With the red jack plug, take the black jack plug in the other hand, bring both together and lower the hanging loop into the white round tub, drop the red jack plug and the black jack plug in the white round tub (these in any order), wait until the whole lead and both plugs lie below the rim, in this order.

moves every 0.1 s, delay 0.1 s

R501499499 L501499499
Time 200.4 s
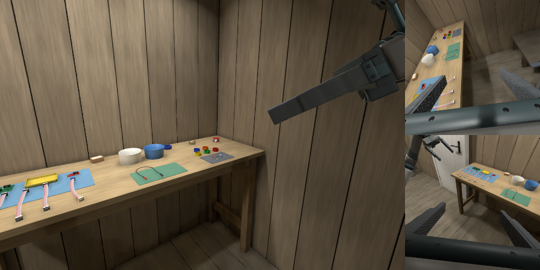C515 R530515341417550525534510594128e628554319 L371532334560552561561519423128e333565243 E499514

E500510
E501535
E503567
E504593
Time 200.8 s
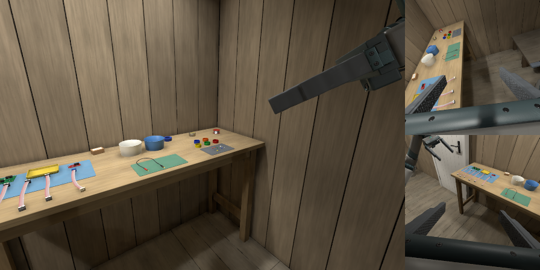C521 R530512341417550525534510594128e628552318 L371530334560553560561519423128e333563244 E499521

E504600
E503586
E502555
hold
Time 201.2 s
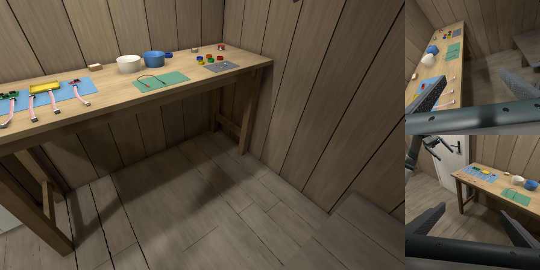C541 R531506342417550525535510593128e629545319 L372524337560552560560519422128e333556246 E500541

hold
hold
hold
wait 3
B504501501
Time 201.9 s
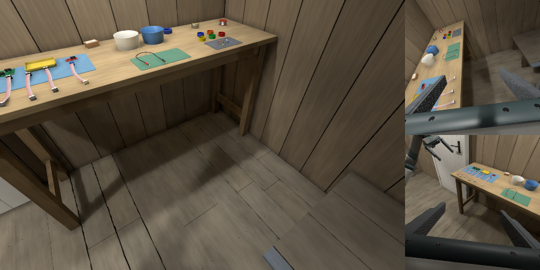C545 R531505343417550526535510593128e629544319 L372523337561552560560519422128e333555247 E500544

B511503502
B518505504
R500501502 B525506505
B533508507
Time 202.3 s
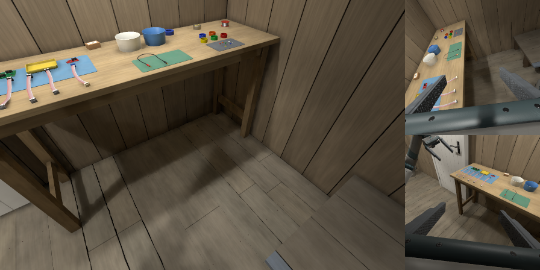C545 R531505343417550526535510593128e629545319 L372523338561552560560519422128e333556248 E500544

B539510508
B544512510
B550513511
B555514512
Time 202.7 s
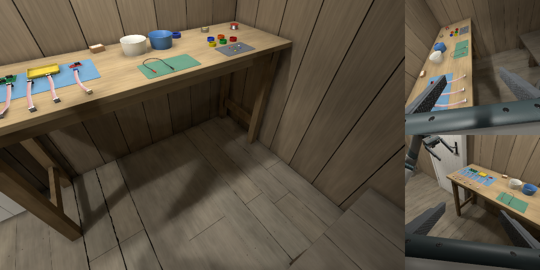C545 R531505343417550526535510593128e629545319 L372522338561552560560519422128e333555248 E500544

B559515512
B562516513
L501499498 B565517514
B566517515
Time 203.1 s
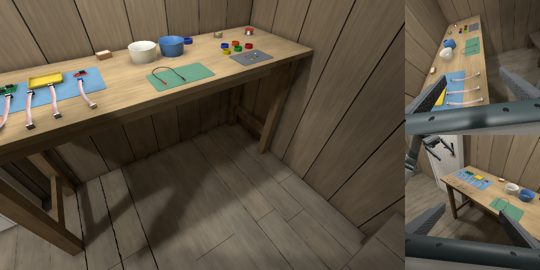C545 R531505343417550526535510593128e629544319 L372523338561553560560519422128e333555247 E500544

B568518515
B568518514
B568518514
B566517514
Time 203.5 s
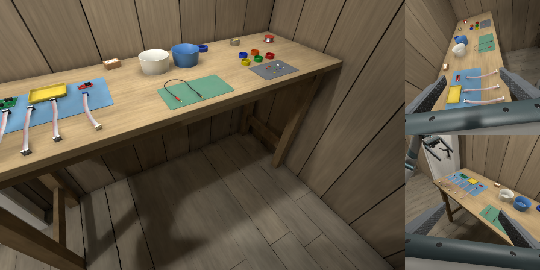C545 R531505343417550526535510593128e629544319 L372523337561553560560519422128e333555246 E500544

B564516514
B561516513
B557515513
B553514512
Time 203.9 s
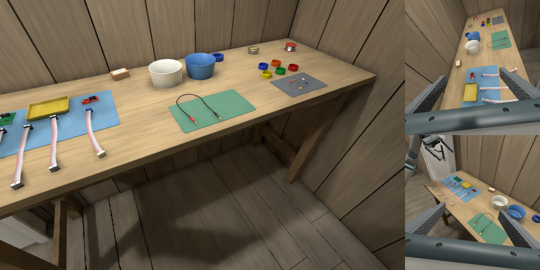C545 R531505343417550526535510593128e630544315 L372522337561553560560519422128e334555244 E500544

B548512511
B543511509
B537509507
B530508506
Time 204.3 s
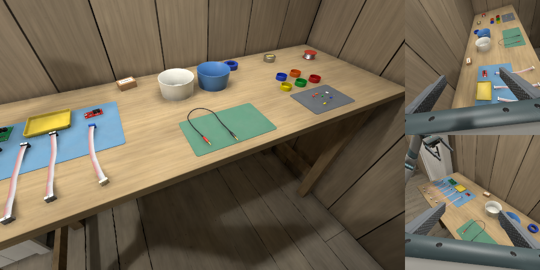C545 R531505342417550525535510593128e629544318 L372523337561553560560519422128e333555246 E500544

B523506505
B516504504
B508502502
hold
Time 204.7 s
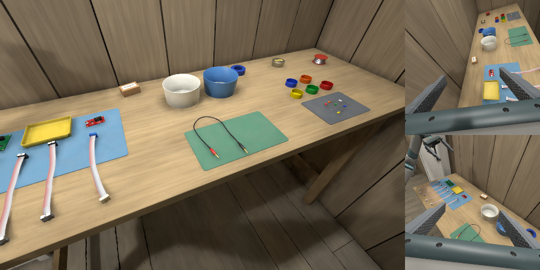C545 R531505342417550525535510593128e629544318 L372523337561553560560519422128e333555246 E500544

hold
hold
hold
hold
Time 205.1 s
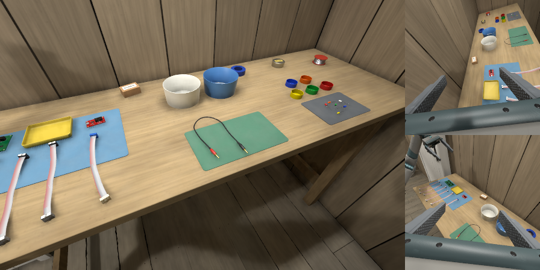C545 R531505343417550526535510593128e629544319 L372523337561552560560519422128e333555247 E500544

hold
hold
R502504500499501499460 L512504501497497499460
R503509501498503498460 L525510505494494497460
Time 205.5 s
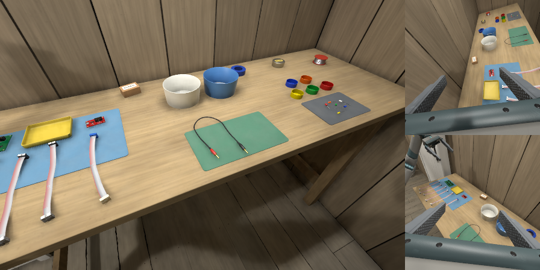C545 R531505343417550526535510593126e629544319 L373523338560553560561518423110e333555247 E500544

R504517503497504496460 L542517508490490496460
R506522504496506494460 L554520510487488495460
R507527505495507493460 L562521510485487495460
R508530506495508492480 L565520509485486495484
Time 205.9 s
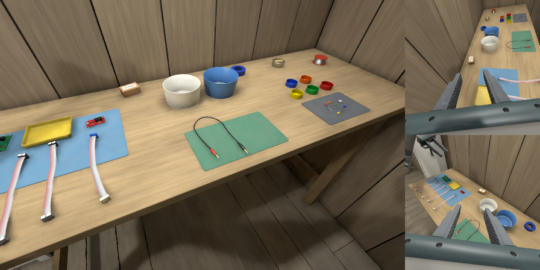C545 R532511344421555528540512591046e630545318 L386529341556557560570506429043e333556249 E500544

R509531506494509492500 L566518507485486496500
R509531505494509491500 L566516504485486497500
R510530505494509491500 L567515502485486498500
R510530505494509491500 L567514501486485499500
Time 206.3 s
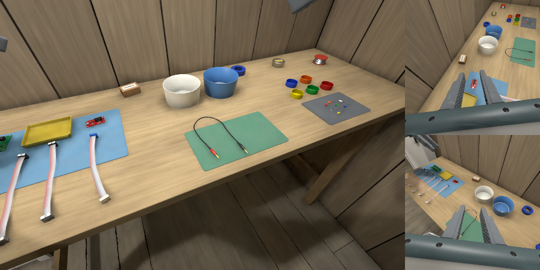C545 R535523347432566532552513584036e632545316 L412536344548567557582489444036e339558273 E500544

R511530504495509492500 L567514499486485500500
R511530504495509492500 L567514497486485501500e537473563
R511530504494509491500 L566514495486484501500e539462555
R511531504494509491500 L566515493486483502500e540454548
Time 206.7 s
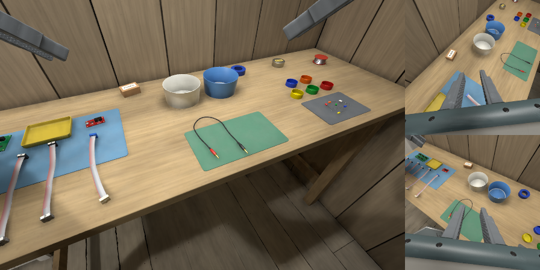C545 R539534349443574534562513577036e633546315 L435541344537576553591482462036e351549295 E500544

R511531503494509491500 L564515491487483502500e543449542
R512532502495509491500 L564517489488483503500e549447540
R513533503495509492500 L563518488488482504500e554444536
R513534502494509492500 L563520486488481504500e562446535
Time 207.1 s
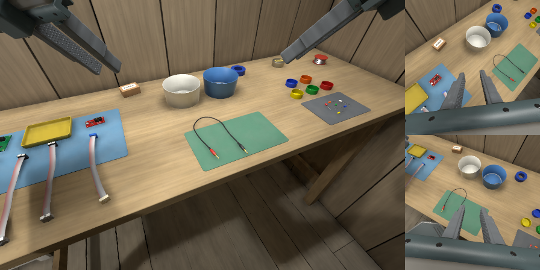C545 R542544350453581534570511570036e634547314 L454547342525584548597481482036e362535306 E500544

R512535502494509491500e505500494 L561521485489480505500e566446530
R512536502494509491500e506497493 L559523484490479505500e572454529
R512537501495509491500e505499495 L556526484492479505500e575462526
R512538500495509492500 L554528483493479505500e576463519
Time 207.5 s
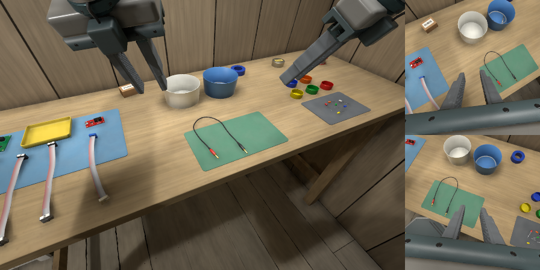C545 R547558351467589533579507560036e636547312 L478556337507592539598488512036e392513321 E500544

R511539500495509492500 L551531483494478505500e576469515
R510538500495508492500 L547533483495477505500e576478513
R509535499496507493500e503506498 L543536484496477505500
R507531499497506494500e504500496 L538537485497479504500
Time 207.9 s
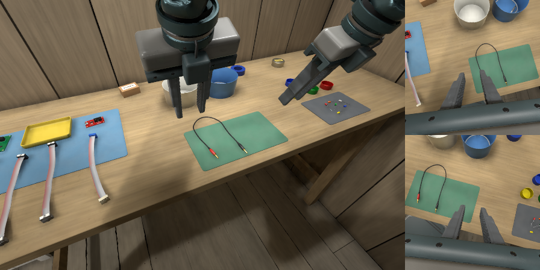C545 R550572352479593530585503552036e636550312 L495567332491594532592496539036e418503326 E500544

R505523498498505496500e503498496 L530533488498482503500
R503516498498503497500e501502499 L521526490499486502500
R501509499499502498500e501504500 L511516494500492501500
Re499502501
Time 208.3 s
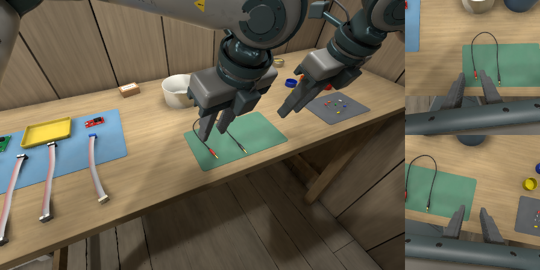C545 R552579352484595529588500548036e636550311 L504578329481594528583500555036e434505329 E500544

hold
L499499499500500500500
hold
L500499499
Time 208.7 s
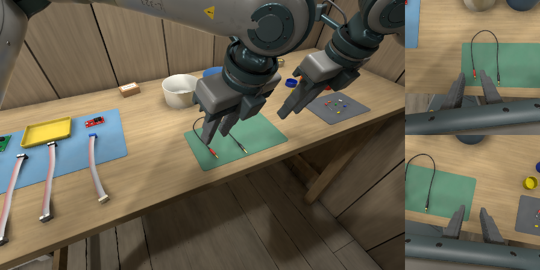C545 R552579352485595529588500547036e637550311 L504578329481594528583500556036e435505329 E500544

hold
hold
R499498498 L499499498
R498498498 L498498498
hold
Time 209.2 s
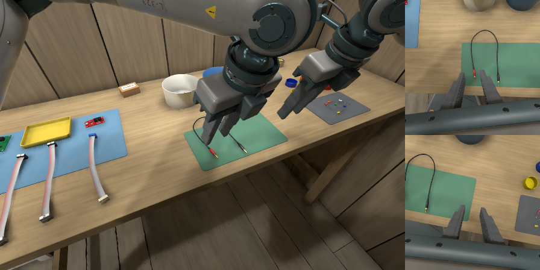C545 R552579351485595529588500547036e637550311 L504578328481594528583500556036e435505329 E500544

hold
hold
hold
L499511501500500500488
L498523503500499500500
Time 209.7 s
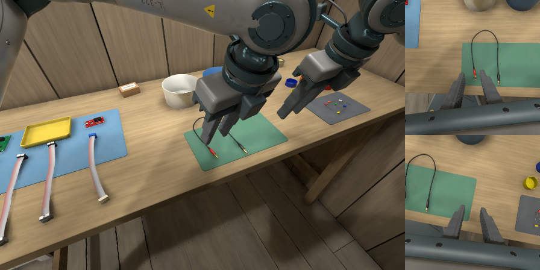C545 R552579351485595529588500547036e636550311 L504578329481594528583500556024e435505329 E500544

L497534506
L497537507500499499500
L497532507
L497524505
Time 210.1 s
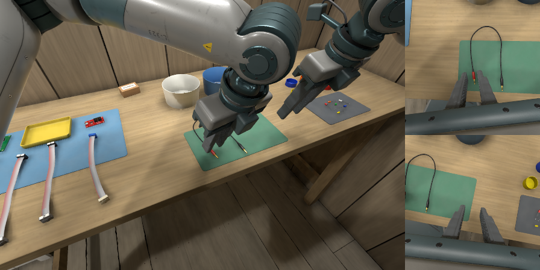C545 R552579351485595529588500547036e636550311 L503591331481594527582500557024e435512333 E500544

L497513502
hold
hold
hold
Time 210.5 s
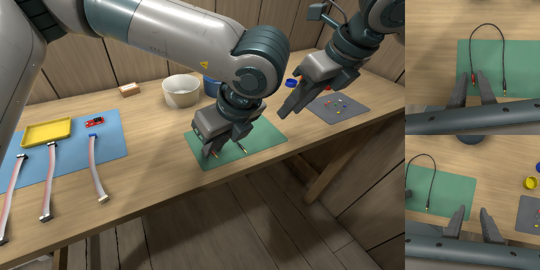C545 R552579351485595529588500547036e636550312 L503594332481594528582500557024e435514334 E500544

L499502500500500500477
hold
L499502500
hold
L498496500
L497487500
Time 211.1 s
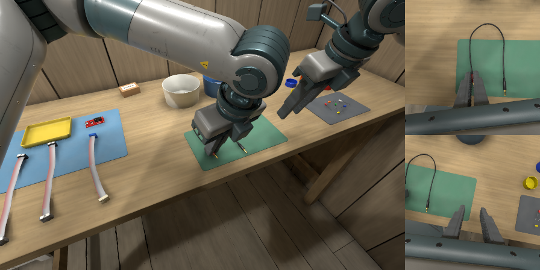C545 R552579352485595529588500547036e636550312 L503594332481594528582500557006e435514334 E500544

R496499497 L496480499500500497500
R491499493 L494477498500500492500
R483500488 L492481497500499486500
R475501484 L490484498500499482500
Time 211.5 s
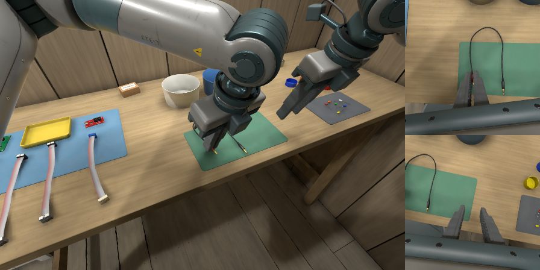C545 R550579350485595529588500547036e635549313 L502588332486595528582496557006e427512332 E500544

R468502481 L489487498499499480500
R466503479 L489487498499500480500
R464503477 L489487497499500480500
R464503477 L489487497499500481500
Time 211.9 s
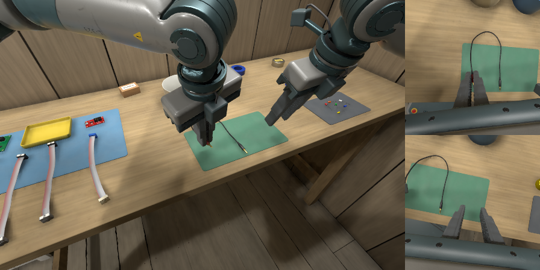C545 R540580344485594529588500547036e628547320 L499583331508596527578477558006e408517330 E500544

R464503477499499500500 L490488497499500483500
R466503478 L491490498499500486500
R470503480e474489517 L494493499500500491500
R477502484e481487511 L497497499500500495500
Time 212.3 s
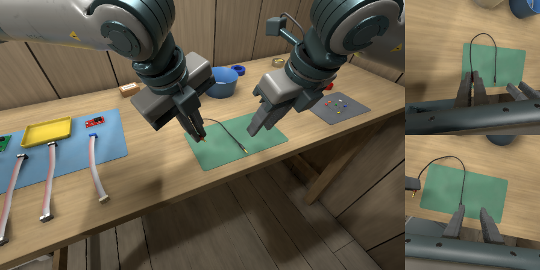C545 R529582336485595528588500548036e617544327 L496579331527592527572462558006e393523326 E500544

R485501489e490487505 L500498499
Re494494502
hold
hold
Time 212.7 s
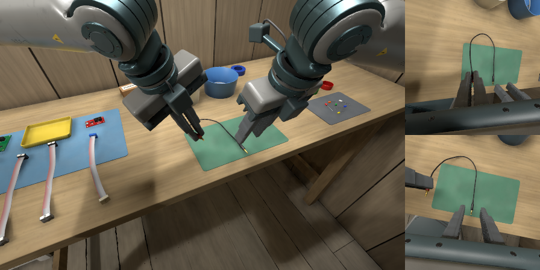C545 R524582333485595528588500548036e614541328 L495579331530592527571460558006e392523325 E500544

hold
hold
hold
hold
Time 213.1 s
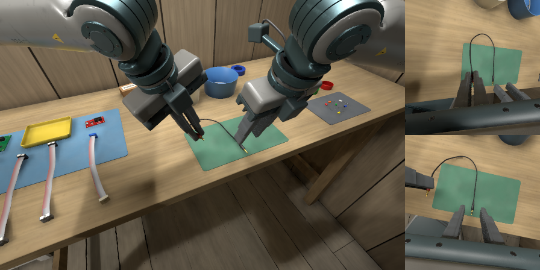C545 R524582333485595528588500548036e614541328 L495579331529592527571460558006e392523325 E500544

hold
R500508502500500500488
R498516505
R497524507
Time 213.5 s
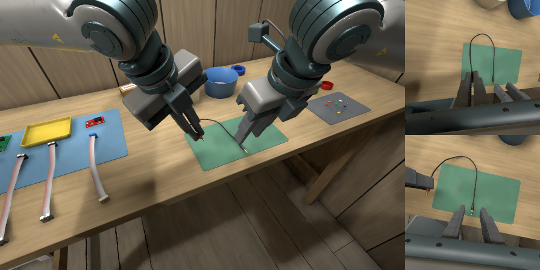C545 R524583334485595528588500548024e614543329 L495579331529592527571460558006e392523325 E500544

R496526508501500501500
R496523506
R497518505
R498510502
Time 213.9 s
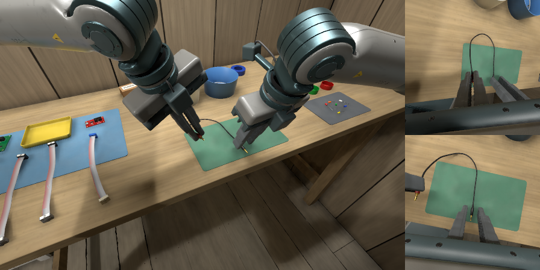C545 R522592336484595528588500548024e614549329 L495579331529592527571460558006e392523325 E500544

hold
hold
hold
R500501499500500500476
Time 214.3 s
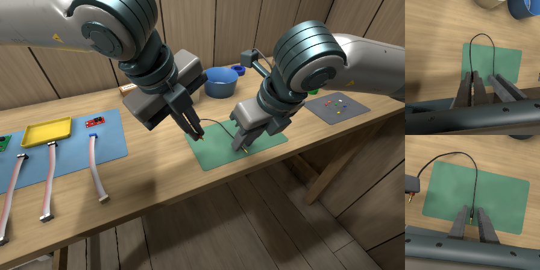C545 R522594337484594529588500548024e614550330 L495579331529592527571460558006e392523326 E500544

hold
hold
hold
hold
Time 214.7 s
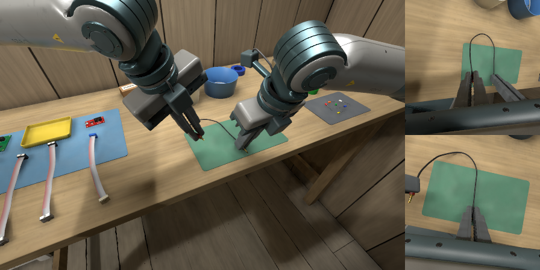C545 R522594337484594529588500548006e614550330 L495579331529592527571460558006e392523325 E500544

hold
R496490503496501502500 L499494502500501499500
R492477507492502504500 L499487505500502499500
R486459512487504507500 L498478509499503498500
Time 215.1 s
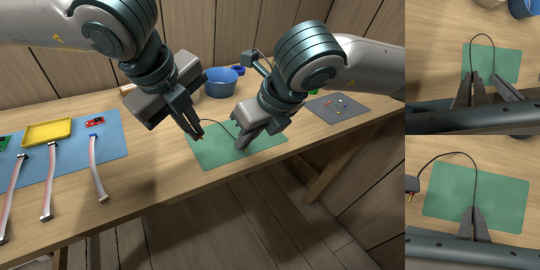C545 R522592337483595527588502547006e614549330 L495578331530592527571460557006e391523325 E500544

R482447515484505510500 L498471512499504498500e490494493
R480440517482505512500 L498468514500505497500
R480437518481505512500 L498466515500506497500
R480438518481505512500 L497463517500507496500
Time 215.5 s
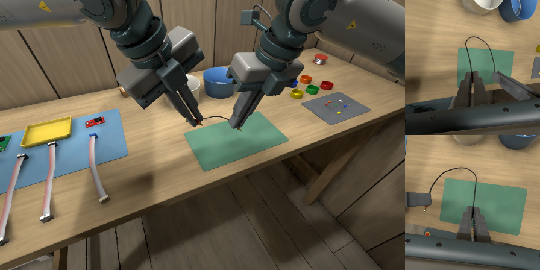C545 R516575343474596509589521540006e610543331 L494569335534591524573458554006e388521322 E500544

R479441519481506512500 L495459521500507496500
R478448520481506512500 L493458525500508495500
R476456524482507510500 L491461530499509495500
R473465532486507506500 L486468538498509496500
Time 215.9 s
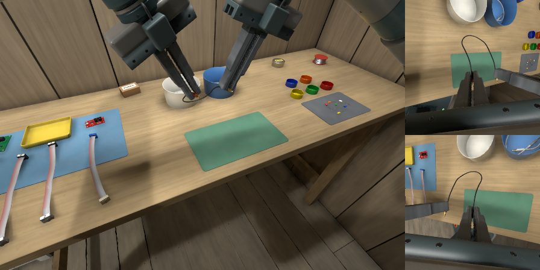C545 R509555350461591488587541527006e601538334 L492555343540589520576455547006e385521321 E500544

R469473540490508502500 L481474545496508497500
R468483545493508499500 L475483549495507497500
R468492545495508498500 L474491549495507498500
R474498538497507498500 L477497543496506498500
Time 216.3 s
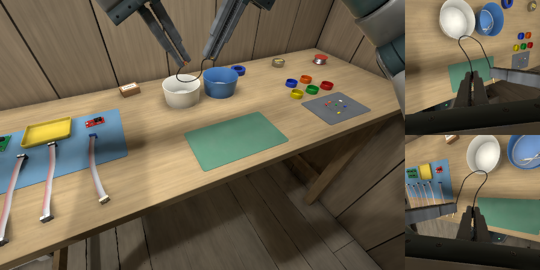C545 R498546363457588479588546513006e585532338 L485547359546588511578454542006e385526322 E500544

R480500529498505499500 L482500533497504499500
R490500516 L490500519498502500500
L496500508
R500500501501501500500
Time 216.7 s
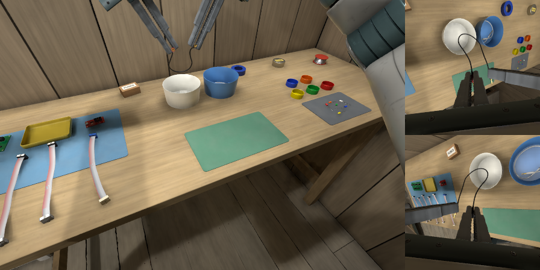C545 R491546373457588478589545507006e577530339 L479547369547588505580455540006e387528323 E500544

hold
R500500499
hold
hold
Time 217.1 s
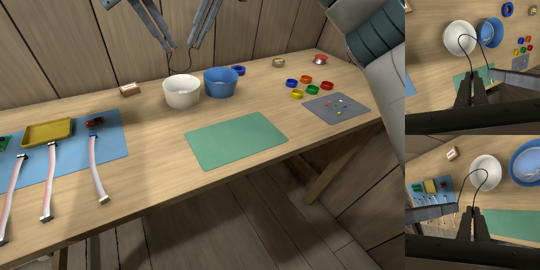C545 R491546373457588479589545506006e577530339 L479547370547588505580455540006e387528323 E500544

hold
L502499499
hold
hold
hold
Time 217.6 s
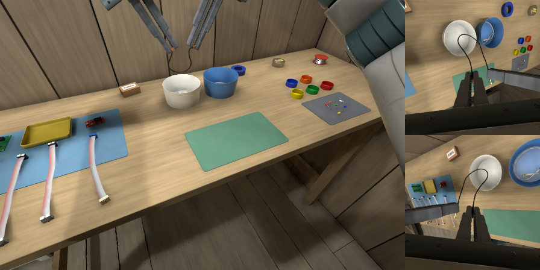C545 R491546373457588479589545506006e577530340 L480547370547588505580455540006e387528324 E500544

hold
R500511501497500499500 L500510501497500499500
R499524504494500498500e491507504 L499523504494501498500
R498539508490499496500e485511505 L498538508490501498500
R497545512488499495500e477514506 L498544511488501497500
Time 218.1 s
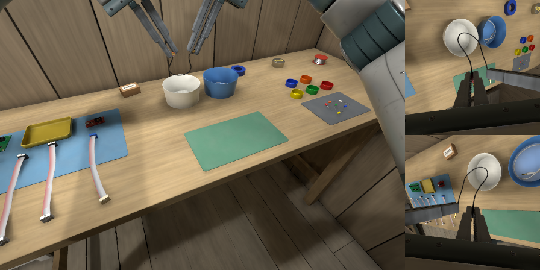C545 R491551374458587475590544505006e576531340 L479551371548588501580456541006e387530324 E500544

R496541517489501496500 L497540517489499498500
R494532523492504496500 L495532523491497499500
R493523527496507497500 L493523527495494501500
R493519528500508497500 L493519528498492502500
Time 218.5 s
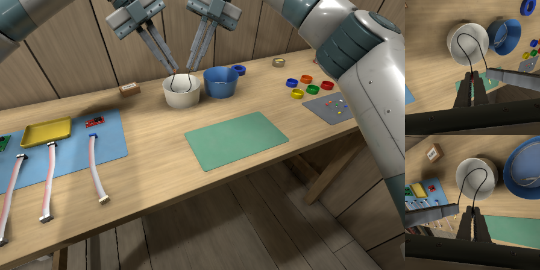C545 R489566382462585465592539496006e564536342 L477566378550586490577460549006e390540328 E500544

R495520524504511499500 L494520524503489502500
R496523519507512500500 L496523519506488503500
R499525513508512501500 L497525512508488503500
R500524507508510502500 L499524507508490503500
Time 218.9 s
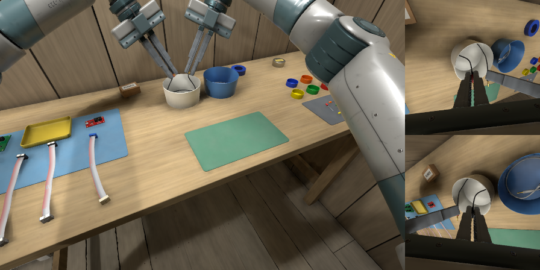C545 R487574389459588475591539486006e566539343 L475574386548588500572460557006e388543327 E500544

R501522503508508502500 L499521503507492502500
R500518500506506502500 L500518501506494501500
R501512500504504501500 L500512500504496501500
hold
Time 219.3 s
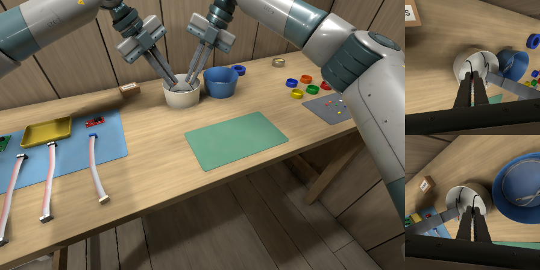C545 R486581390456588485589542482006e575544342 L475581387546588511568457560006e383545325 E500544

R501501499
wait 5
R501499499
hold
hold
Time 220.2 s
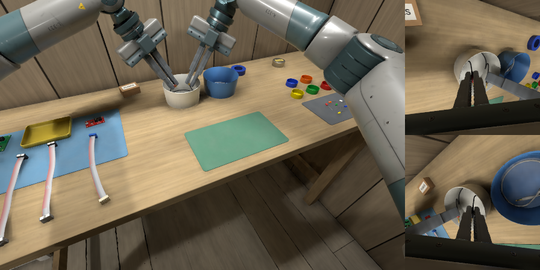C545 R487581390456588486589542482006e575544342 L475581387546588511567457560006e383546325 E500544

R501499499500500500515 L500499499500500500514
R501499499500500500508 L500499499500500500508
hold
hold
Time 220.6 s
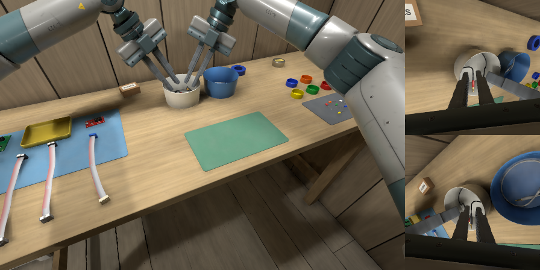C545 R487581391456588486589542482014e575544342 L475581387546588511567457560014e383546325 E500544

hold
hold
R501494499502500501500 L500494498502500500500
R503486498504500501500 L499486497503500501500
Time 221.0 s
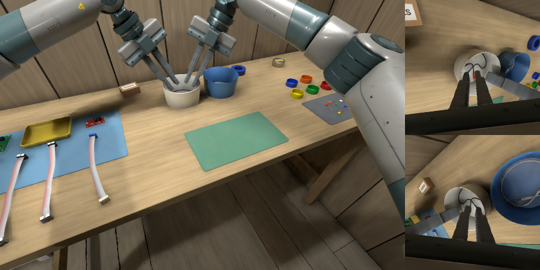C545 R487581391456588486589542482014e575544342 L475581387546588511567457560014e383546325 E500544

R507474497507501501500 L496474494506499503500
R512464494509501500500 L492464490508499505500e495476493
R518460492512499499526 L487460485510500507526e491471489
R524462490515497497500 L483463480512503510500
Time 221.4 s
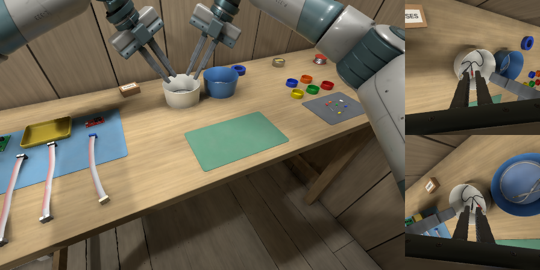C545 R490571389455589495589544486032e582539340 L472571385541589520569455557023e381538322 E500544

R529467488517495496500 L481467476512505512500
R532469486517495495500 L479469473513505514500
R530473487515495495500 L481473474511505512500
R525478489512496496500 L484478479509503510500
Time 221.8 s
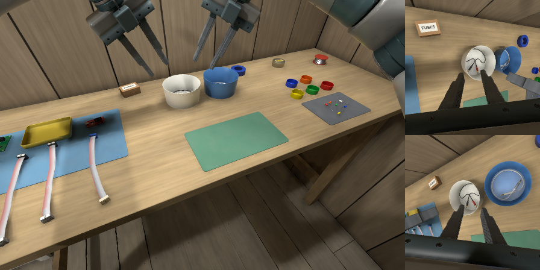C545 R500560386459591511591541500040e594532336 L465560376529590531578459546040e376529317 E500544

R516486492507498497500 L489486486505502506500
R509492497 L494492493
hold
R501499499500499500500
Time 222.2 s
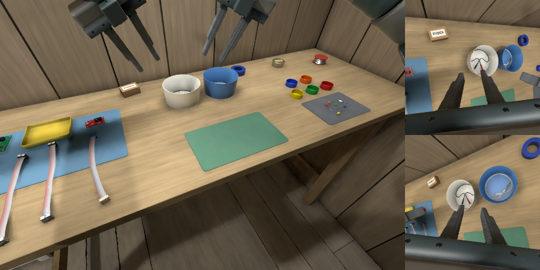C545 R504557384461591516592539504040e598529334 L462557373525590535581461543040e375526315 E500544

hold
hold
hold
hold
